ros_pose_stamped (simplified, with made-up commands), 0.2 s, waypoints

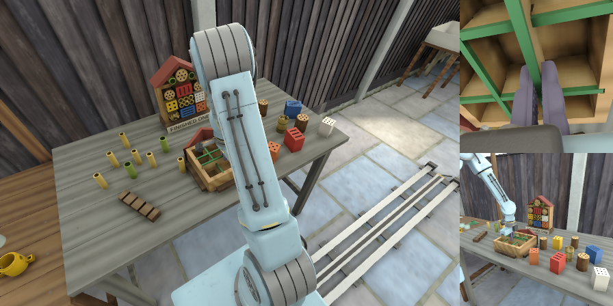R 498 -135 81, 6 -1 -100, -100 -1 -6, 5. Base. Camera 7 143 716, 57 -35 -74, -53 -85 0
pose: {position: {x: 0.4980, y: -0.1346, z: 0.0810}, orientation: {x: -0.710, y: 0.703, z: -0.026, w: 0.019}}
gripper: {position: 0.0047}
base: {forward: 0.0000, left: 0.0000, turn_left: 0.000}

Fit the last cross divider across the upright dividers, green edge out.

pose: {position: {x: 0.4991, y: -0.1351, z: 0.0780}, orientation: {x: -0.710, y: 0.704, z: -0.018, w: 0.013}}
gripper: {position: 0.0000}
